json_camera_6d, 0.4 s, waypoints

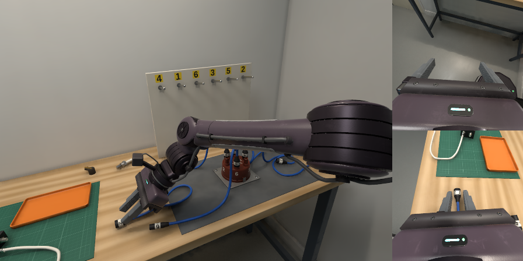R -183 216 500, -70 71 8, -41 -49 77, 27. L 0 355 -151, -41 49 77, 79 -22 57, 110. Camera 1246, -6 -91 -40
{"right": {"position": [-0.183, 0.216, 0.500], "rotation": [-0.584, -0.512, -0.630, -0.406, -0.488, 0.773], "gripper": 0.027}, "left": {"position": [0.000, 0.355, -0.151], "rotation": [-0.448, -0.844, 0.297, 0.794, -0.222, 0.566], "gripper": 0.110}}

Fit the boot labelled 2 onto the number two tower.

{"right": {"position": [-0.192, 0.234, 0.506], "rotation": [-0.583, -0.518, -0.626, -0.398, -0.490, 0.776], "gripper": 0.027}, "left": {"position": [0.000, 0.355, -0.151], "rotation": [-0.447, -0.844, 0.297, 0.794, -0.221, 0.566], "gripper": 0.110}}
